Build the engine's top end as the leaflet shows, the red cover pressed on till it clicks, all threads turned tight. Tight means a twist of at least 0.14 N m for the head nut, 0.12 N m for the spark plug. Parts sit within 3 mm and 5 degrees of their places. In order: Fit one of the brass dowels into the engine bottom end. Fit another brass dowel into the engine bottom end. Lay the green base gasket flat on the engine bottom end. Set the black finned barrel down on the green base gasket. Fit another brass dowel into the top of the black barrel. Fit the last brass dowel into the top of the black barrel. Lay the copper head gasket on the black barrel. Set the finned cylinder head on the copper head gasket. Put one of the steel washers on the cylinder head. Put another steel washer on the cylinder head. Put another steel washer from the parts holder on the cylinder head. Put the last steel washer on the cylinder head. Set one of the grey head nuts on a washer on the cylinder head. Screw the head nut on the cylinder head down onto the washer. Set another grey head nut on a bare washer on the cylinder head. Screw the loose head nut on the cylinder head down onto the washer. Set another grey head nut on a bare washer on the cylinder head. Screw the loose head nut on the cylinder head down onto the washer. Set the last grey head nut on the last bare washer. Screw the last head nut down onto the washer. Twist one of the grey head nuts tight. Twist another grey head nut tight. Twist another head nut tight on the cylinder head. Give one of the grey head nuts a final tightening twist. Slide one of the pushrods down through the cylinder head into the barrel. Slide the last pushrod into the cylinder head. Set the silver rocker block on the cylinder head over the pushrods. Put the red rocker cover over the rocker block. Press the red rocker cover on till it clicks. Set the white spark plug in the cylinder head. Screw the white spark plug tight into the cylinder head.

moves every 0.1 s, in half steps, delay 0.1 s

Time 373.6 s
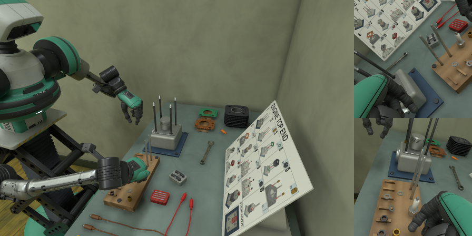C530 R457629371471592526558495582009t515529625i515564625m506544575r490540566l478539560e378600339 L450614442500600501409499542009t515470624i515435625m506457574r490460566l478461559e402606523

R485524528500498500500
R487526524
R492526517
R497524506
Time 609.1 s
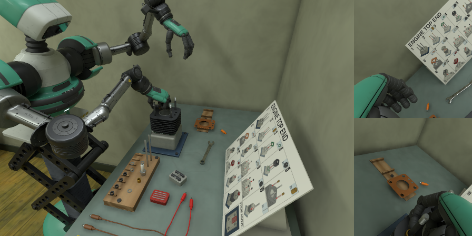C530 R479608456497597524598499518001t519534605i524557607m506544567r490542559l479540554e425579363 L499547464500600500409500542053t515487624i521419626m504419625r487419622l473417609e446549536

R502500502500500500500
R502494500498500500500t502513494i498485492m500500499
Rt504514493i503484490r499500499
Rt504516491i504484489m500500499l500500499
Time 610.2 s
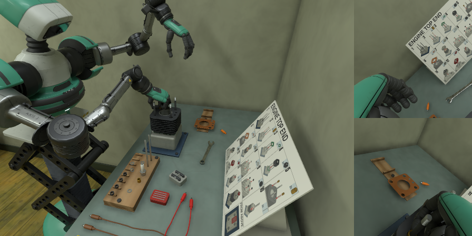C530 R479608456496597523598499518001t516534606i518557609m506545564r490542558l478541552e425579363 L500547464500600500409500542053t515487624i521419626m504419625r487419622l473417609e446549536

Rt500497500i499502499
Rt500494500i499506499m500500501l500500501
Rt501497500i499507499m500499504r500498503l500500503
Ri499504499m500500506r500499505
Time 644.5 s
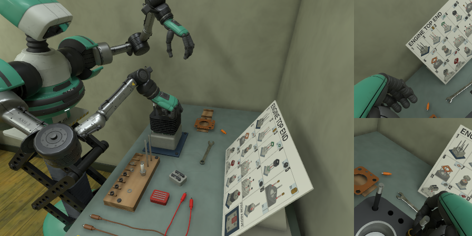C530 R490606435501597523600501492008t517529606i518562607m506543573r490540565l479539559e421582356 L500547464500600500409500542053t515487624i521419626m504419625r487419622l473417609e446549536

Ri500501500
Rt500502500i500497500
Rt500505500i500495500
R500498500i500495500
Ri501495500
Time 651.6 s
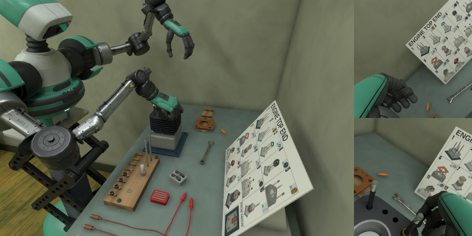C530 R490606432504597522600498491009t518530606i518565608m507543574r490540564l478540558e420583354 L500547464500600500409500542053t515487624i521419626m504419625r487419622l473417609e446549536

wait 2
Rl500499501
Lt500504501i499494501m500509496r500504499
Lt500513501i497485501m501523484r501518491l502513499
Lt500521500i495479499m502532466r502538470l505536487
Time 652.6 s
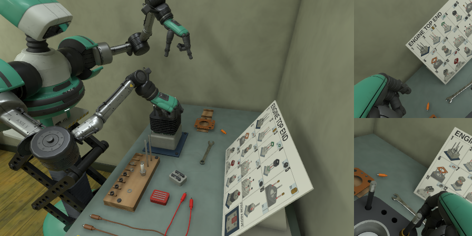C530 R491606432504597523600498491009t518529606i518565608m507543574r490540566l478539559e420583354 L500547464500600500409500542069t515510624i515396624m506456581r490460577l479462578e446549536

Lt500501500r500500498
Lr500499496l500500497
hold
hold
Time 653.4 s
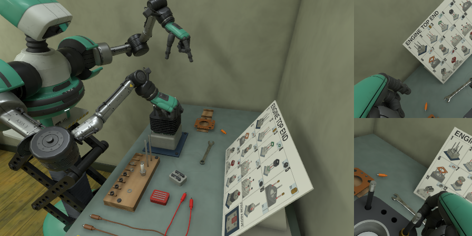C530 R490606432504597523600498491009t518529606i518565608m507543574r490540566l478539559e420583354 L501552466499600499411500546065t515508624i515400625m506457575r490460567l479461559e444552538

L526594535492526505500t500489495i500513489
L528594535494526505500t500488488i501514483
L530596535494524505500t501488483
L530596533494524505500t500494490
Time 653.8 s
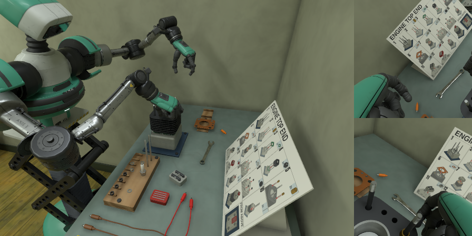C530 R491606432504597523600498491009t518529606i518565608m507543574r490540566l478539559e420583354 L506571473495600496420499561039t515492620i515419615m506457575r490460566l479461559e438559545

L530596533494522505500t500496493i500501498e483518512
L532596535494520503500t499495499i500505499m500500499r500500499
L532594535496518502500t500500498i500501500
L532596535496518502500t500500499i500499500
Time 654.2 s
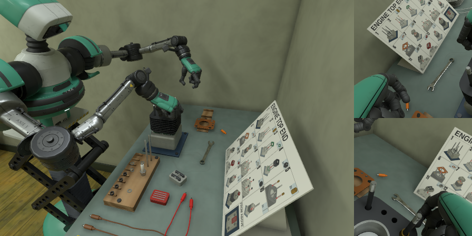C530 R491606432504597523600498491009t518529606i518565608m507543574r490540566l478539559e420583354 L513591480491599493431499573029t516484608i516423607m506457575r490460566l479461559e435563548

L532594533496516502500
L534594534496514502500
L534594534498512502500
L532592533498512500500
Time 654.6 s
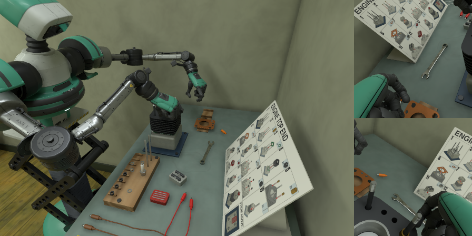C530 R491606432504597523600498491009t518529606i518565608m507543574r490540566l478539559e420583354 L520611487488599492440500580029t516484607i516423607m506457574r490460566l479461559e437570545

L527582529498512500500
L525570527498510500500
L520550520498508500500
L511536513500506500500
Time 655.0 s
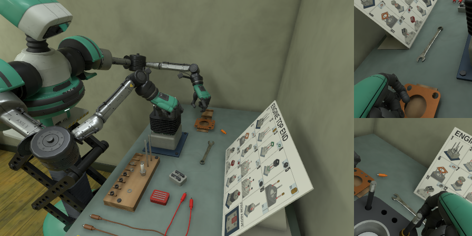C530 R491606432504597523600498491009t518529606i518565608m507543574r490540566l478539559e420583354 L526629493486599491447500585029t516484607i516422607m506457574r490460566l479461559e441576537

L505518508
hold
L500498500500500500500
hold
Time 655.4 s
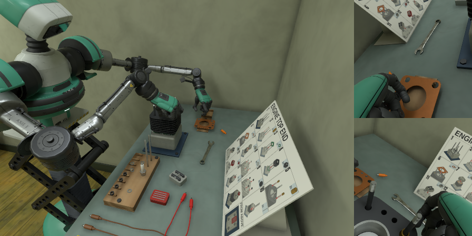C530 R491606432504597523600498491009t518529606i518565608m507543574r490540566l478539559e420583354 L528634495486599491450501586029t516484607i516422607m506457574r490460566l479461559e443578534

hold
L502512496e504498498
L501526494
L503536492
L501536492
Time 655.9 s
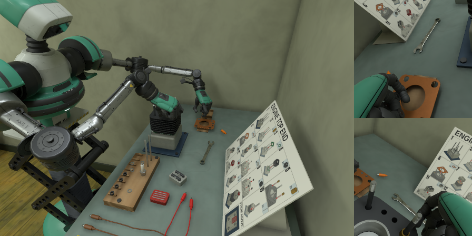C530 R490606432504597523600498491009t518529606i518565608m507543574r490540566l478539559e420583354 L528636494485598491450501586030t516484607i516422607m506457574r490460566l479461559e444578533

L501530494
L500524498
hold
L498504500
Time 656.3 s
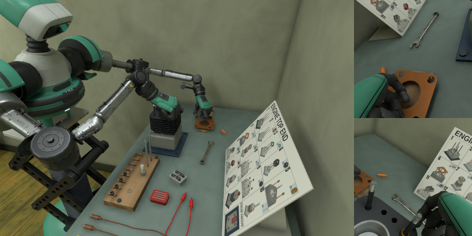C530 R491606432504597523600498491009t518529606i518565608m507543574r490540566l478539559e420583354 L528643493485598491450501586030t516484607i516422607m506457574r490460566l479461559e445581531

hold
L500500500
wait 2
Lt500499499i500503500
Lt501496499i501505500
Lt501495499
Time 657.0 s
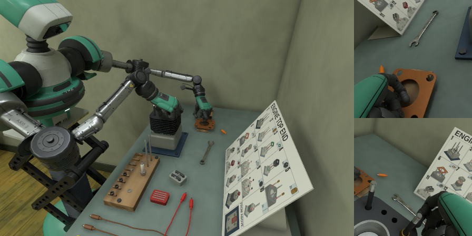C530 R491606432504597523600498491009t518529606i518565608m507543574r490540566l478539559e420583354 L528644493485598491450501586029t516484607i516423607m506457574r490460566l479461559e445581531

Lt501495500i501505500
Li500505500
Lt500498500i500505500
Li500502500
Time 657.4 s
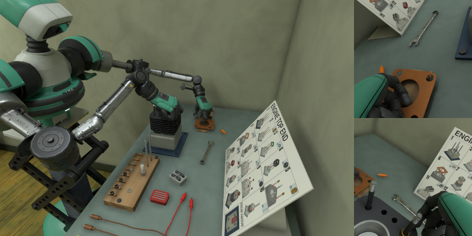C530 R491606432504597523600498491009t518529606i518565608m507543574r490540566l478539559e420583354 L528644493485598491450501586021t517478606i517429607m506457574r490460566l479461559e445581531

Lt500498500i500499500
Lt500499500i500502500
Lt500497499i501504498m500500498r500499498l500499499
Lt500498499m500500497r500500497l501500497
Lt500497499i501505499m500500497r500500497l501500497
Lm500500497r500500497l501500497
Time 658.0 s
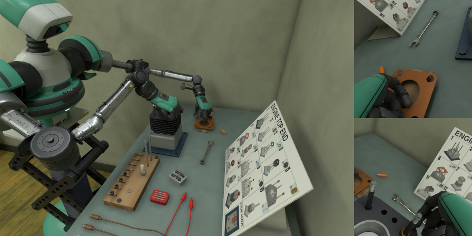C530 R491606432504597523600498491009t518529606i518565608m507543574r490540566l478539559e420583354 L528643493485599491450501586018t517477606i517432607m506457572r490460564l479461558e445581531

Lm500500497r500500497l500500498
Lt500497499m500500497l500499498
R500496498 L500500500m500500497r500499498
R498482486498500502500 L500490500m500499498l500499499
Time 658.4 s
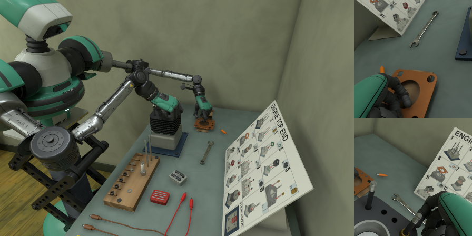C530 R490606432504597523600498491009t518529606i518565608m507543574r490540566l478539559e420583354 L528643493485599491450501586017t517476607i517432608m506457568r490460561l479461555e445581531

R495466468496500502500 L500476498
R487458441494500503500 L496454496
R481456416492502503500e478474446 L487434493
R477456400490500503500e469470437 L474418487r499499499
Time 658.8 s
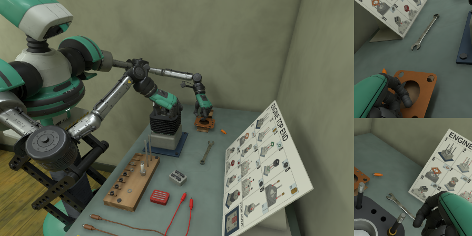C530 R489600426503598520600499491009t518529606i518565608m507543574r490540566l478539559e419580350 L528639493485598491450500586018t517476607i517432608m506456566r490459560l479460554e444580532

R479456398488500503500 L462408482
R479458400486500504500 L455406479
R477460402484500504500 L453408477
R475458402486500504500 L453410475498498500500
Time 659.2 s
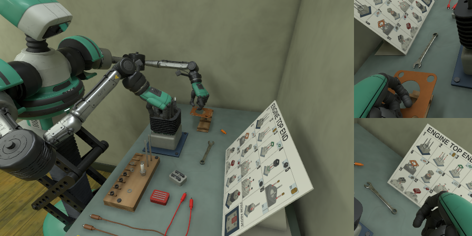C530 R484591405501599513600500490009t518529606i518565608m507543574r490540566l478539559e412575337 L521621490486599491450500586018t517476607i517432608m506456566r490458559l479460554e439573541

R471458405486500504500 L451410473e475464531
R472460413488500503500 L447412472m500500501e479464526
R474464426490498501500 L444414470500500502500
R480472446492498501500 L442422466
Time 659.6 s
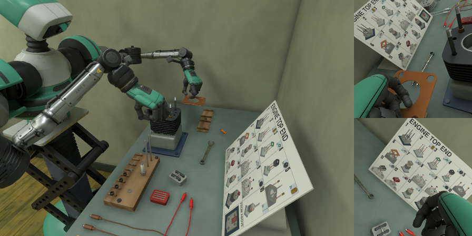C530 R479583385499600504600501490009t518529606i518565608m507543574r490540566l478539559e403570328 L511602484486599491449501586018t517476607i517431608m506456567r490458559l479460554e433566548

R488480463492500501500e482480484 L439426460
R494490481 L432440451
L429454443
L428474433
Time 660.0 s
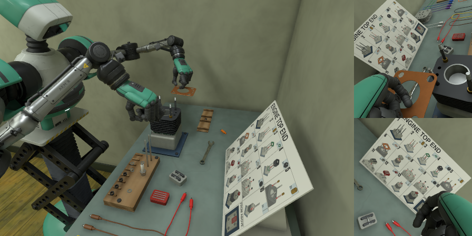C530 R475578376498600499600501491009t518529606i518565608m507543574r490540566l478539559e399567324 L498587476486599491449500586017t517476607i517431608m506456567r490458559l479460554e430562551

L432488429
L442500430498502500500
L455508441
L472516461
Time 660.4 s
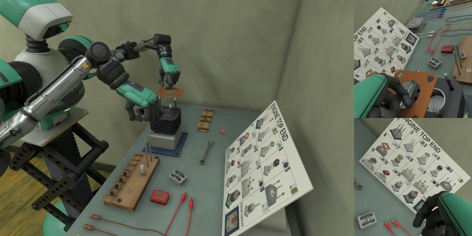C530 R475578376498600499600502491009t518529606i518565608m507543574r490540566l478539559e399567324 L483584462486599491449500586017t517476607i517431608m506456567r490458559l479460554e430562551

L486520481
L495514494
hold
hold
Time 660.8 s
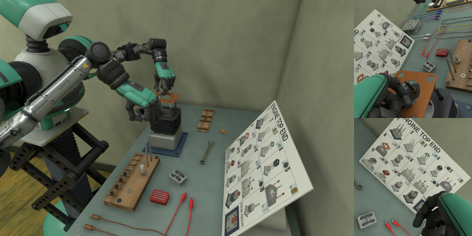C530 R475578376498600499600502491009t518529606i518565608m507543574r490540566l478539559e399567324 L480588456486599491449501586017t517476607i517431608m506456567r490458559l479460554e431563550

L500500500500502500500
hold
hold
L500500502500500496500
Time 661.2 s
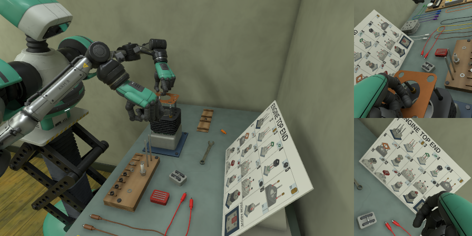C530 R475578376498600499600502491009t518529606i518565608m507543574r490540566l478539559e399567324 L480588456485599491450501587017t517476607i517431608m506456567r490458559l479460554e431563550

L500502502499500494500
L500504502499498492500
L500504502497498492500
L498508502497500494500
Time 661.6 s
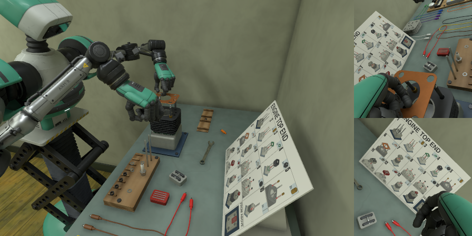C530 R475578376498600499600502491009t518529606i518565608m507543574r490540566l478539559e399567324 L480589457490599490449503586017t517476607i517431608m506456567r490458559l479460554e430563551

L498514500
L500522500500500498500
L502526500
L500534500
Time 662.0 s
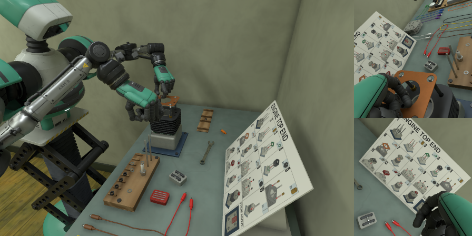C530 R475578376498600499600502491009t518529606i518565608m507543574r490540566l478539559e399567324 L480593457492599490450505586017t517476607i517431608m506456567r490458559l479460554e428563552

L498542500
L498540502
L500534500
L500520500
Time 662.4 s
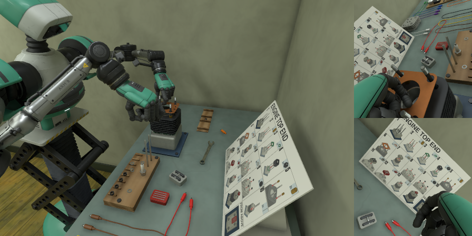C530 R475578376498600499600502491009t518529606i518565608m507543574r490540566l478539559e399567324 L480601457492599490450505586017t517476607i517431608m506456567r490458559l479460554e427564553

hold
hold
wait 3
L500500500t501498500i501506497r500500501
L500504500498500502500
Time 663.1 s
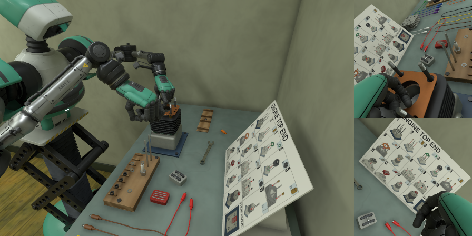C530 R475578376498600499600502491009t518529606i518565608m507543574r490540566l478539559e399567324 L480603457492599490450505586017t517476607i517431608m506456567r490458559l479460554e427564553

L500506500
L500506500
L500508500
L500508500
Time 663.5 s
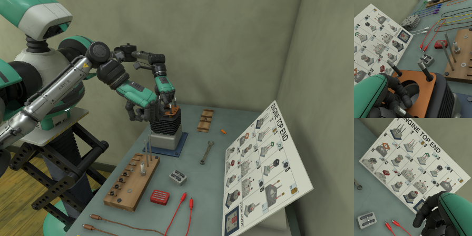C530 R475578376498600499600502491009t518529606i518565608m507543574r490540566l478539559e399567324 L480604457491599489450505586018t518477607i517432608m506456567r490458560l479460554e427565553

L498508500
L498506500
L500506502
L500506500
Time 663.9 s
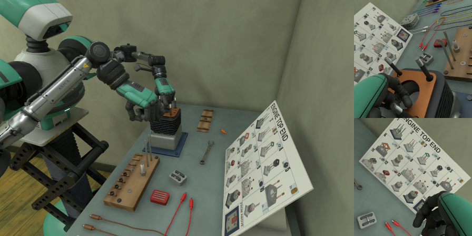C530 R475578376498600499600502491009t518529606i518565608m507543574r490540566l478539559e399567324 L480606457491599489450505586018t518477607i517432608m506456567r490458560l479460554e427565553

L500504500
L500498500
hold
hold
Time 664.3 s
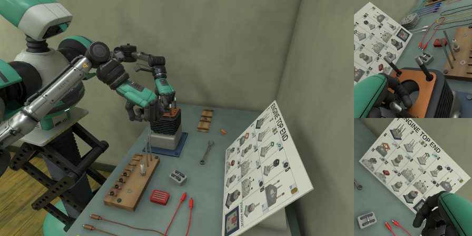C530 R475578376498600499600502491009t518529606i518565608m507543574r490540566l478539559e399567324 L480606457491599489450505586018t518477608i518433607m506456567r490458560l479460554e427565553

hold
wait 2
L500496502
L500494504498502500500t499497498i500504499
L496496502
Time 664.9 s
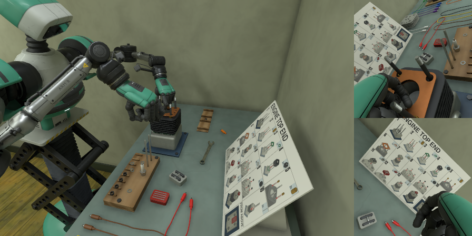C530 R475578376498600499600502491009t518529606i518565608m507543574r490540566l478539559e399567324 L480606457491599489450505586018t518477608i517432608m506456567r490458560l479460554e426565553

L494498499500500500500
L498500500
L502500502
L500500500
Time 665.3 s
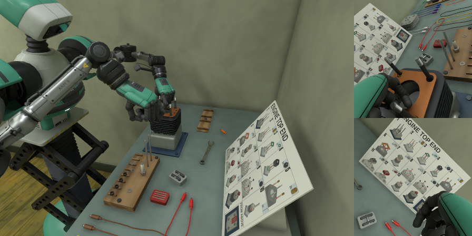C530 R475578376498600499600502491009t518529606i518565608m507543574r490540566l478539559e399567324 L480606457491599489450505586018t517476607i517432608m506456567r490458560l479460554e426565553

L496500496
L500500498
L504500502
L502498500
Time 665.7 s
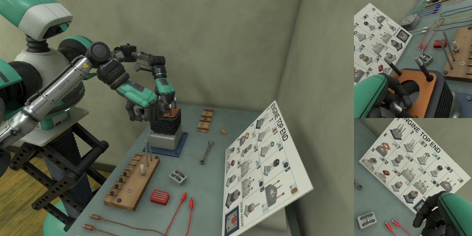C530 R475578376498600499600502491009t518529606i518565608m507543574r490540566l478539559e399567324 L480606457491599488450505586018t517476607i517432608m506456567r490458560l479460554e426565553

L496498496
L500500498
L504500502
L502498498
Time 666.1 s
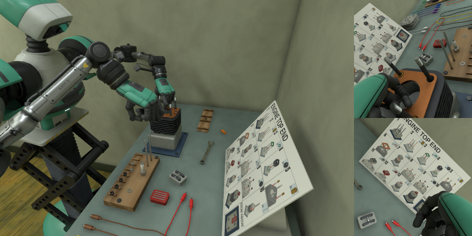C530 R475578376498600499600502491009t518529606i518565608m507543574r490540566l478539559e399567324 L480606457491599489450505586018t517476607i517432608m506456567r490458560l479460554e427565553

L498498496
L500498498
L506500501
L502500502
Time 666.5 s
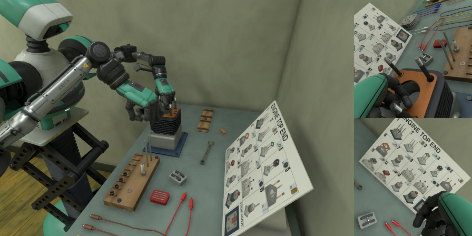C530 R475578376498600499600502491009t518529606i518565608m507543574r490540566l478539559e399567324 L480606457491599489450505587018t517476607i517432608m506456567r490458560l479460554e427565553

L498498500
L498500500
L500502500
L500504500
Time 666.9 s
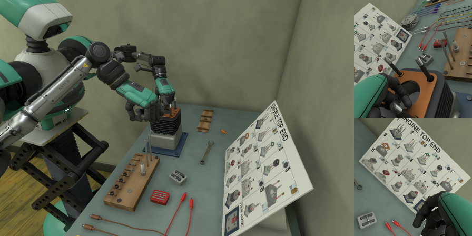C530 R475578376498600499600502491009t518529606i518565608m507543574r490540566l478539559e399567324 L480606457491599489450505586018t517476607i517432608m506456567r490458560l479460554e427565553

L498504500
hold
hold
hold
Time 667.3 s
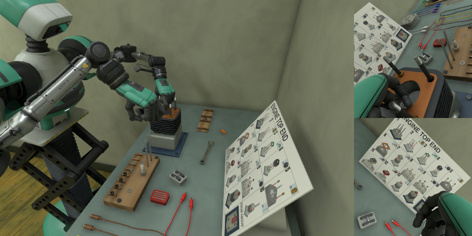C530 R475578376498600499600502491009t518529606i518565608m507543574r490540566l478539559e399567324 L480606457491599489450505586017t517476606i517431609m506456567r490458560l479460554e426565553

Lt500499500i501503499
Lt500500501i500501500
Lt500501500i500499500
L498498500t500502500i500498500
L498488500t500503500i500497500
L500476500t499504500i499497500
L500470500t499505500i499493499m500500503r500500502l500500502
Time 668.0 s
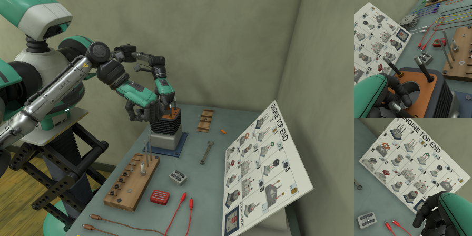C530 R475578376498600499600502491009t518529606i518565608m507543574r490540566l478539559e399567324 L480606457491599489450505586020t517477606i517430609m506456567r490458560l479460554e426565553

L500472500i499495499m500501505r500502503l500501504
L500482500m500501505r500501505
Lm500500504r500501503l501501503
Lr500500502
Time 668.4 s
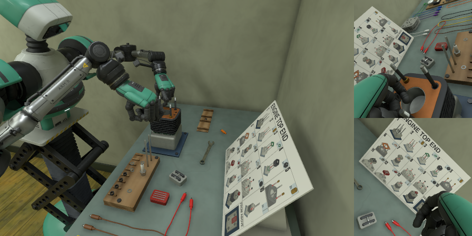C530 R475578376498600499600502491009t518529606i518565608m507543574r490540566l478539559e399567324 L480601457491599489450505586027t516482606i516424608m506457572r490460563l478461557e427564553

Lr500500502l501500501
L500498500l500500501
L506486503
L513472507
L513458509
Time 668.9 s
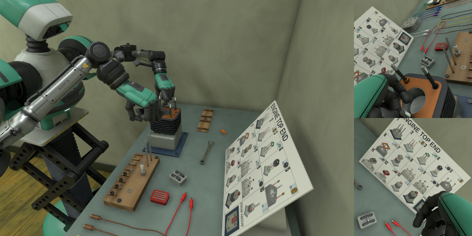C530 R475578376498600499600502491009t518529606i518565608m507543574r490540566l478539559e399567324 L480600457491599489450505586028t516482606i516424608m506456574r490460566l479461559e427564553

L509452507
L504456504
L500464500
L500480498
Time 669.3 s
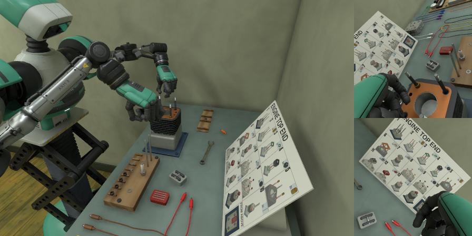C530 R475578376498600499600502491009t518529606i518565608m507543574r490540566l478539559e399567324 L482591459491599488450505586028t516482606i516424608m506456574r490460566l478461560e428563552

L500492500
hold
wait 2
Lt501504505i500494503m500499505r500500501
Lt501517512i500476506m499488524r499498514l501501505
